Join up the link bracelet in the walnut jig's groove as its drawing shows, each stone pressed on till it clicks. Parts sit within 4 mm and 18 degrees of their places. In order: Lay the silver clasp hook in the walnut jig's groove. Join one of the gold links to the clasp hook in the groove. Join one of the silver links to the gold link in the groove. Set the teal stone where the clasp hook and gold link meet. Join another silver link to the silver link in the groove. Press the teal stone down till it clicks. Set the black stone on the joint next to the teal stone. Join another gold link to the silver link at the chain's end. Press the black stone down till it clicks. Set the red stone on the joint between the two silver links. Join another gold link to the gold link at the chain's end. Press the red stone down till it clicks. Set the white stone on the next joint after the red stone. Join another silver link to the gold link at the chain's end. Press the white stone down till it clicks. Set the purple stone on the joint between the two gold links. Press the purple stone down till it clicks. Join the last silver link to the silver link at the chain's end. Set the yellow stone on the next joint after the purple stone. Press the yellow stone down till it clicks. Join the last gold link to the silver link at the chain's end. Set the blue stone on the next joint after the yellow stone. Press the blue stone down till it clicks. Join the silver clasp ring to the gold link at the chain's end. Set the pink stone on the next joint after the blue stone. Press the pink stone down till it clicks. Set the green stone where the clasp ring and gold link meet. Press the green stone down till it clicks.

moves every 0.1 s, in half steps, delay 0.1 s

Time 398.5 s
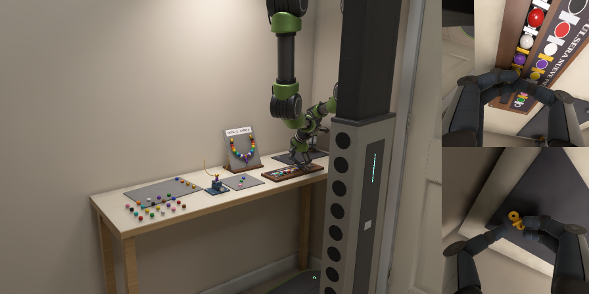C516 R629667796495600499480498402021t500480629i512518631m488518630e645572704 L598664713512599505429505570000t500505628i512495629m488496631e564572630

R501510496 L498484496t500509501i500491501m500491500
L494488495t500513502i500488501m500487500
R500502497 L485486493500498500500t500511501i500489500m500488500
L462484486500496500500m500493500
L436482477500492500500i500497500
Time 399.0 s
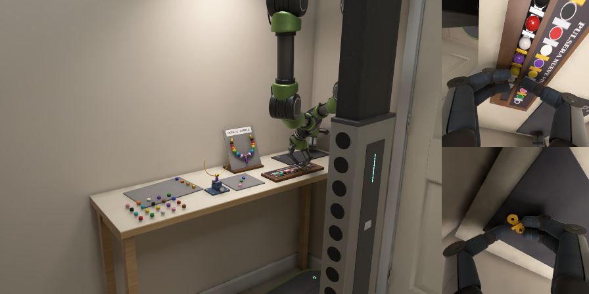C516 R629669796495600499480498402021t500480629i512518631m488518630e644571705 L595660712513599505428505569018t500518630i512483630m488483630e562572626

L400484466500488500500
Rt500500501 L377486457500486500500
L361488451500484500500
L354490451502484501500
L351496448502484501500
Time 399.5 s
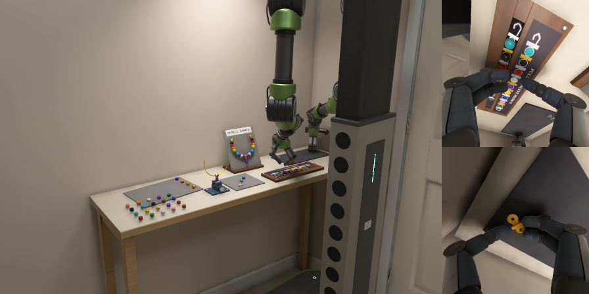C516 R629669796495600499480498402021t500480629i512518631m488518630e644571705 L569657704513599506422506562019t500519630i512482630m488482630e558571610

L351500448502484501500
L352506449500484503500
L358510452500484503500
L376512459500486503500
L399514465500488503500
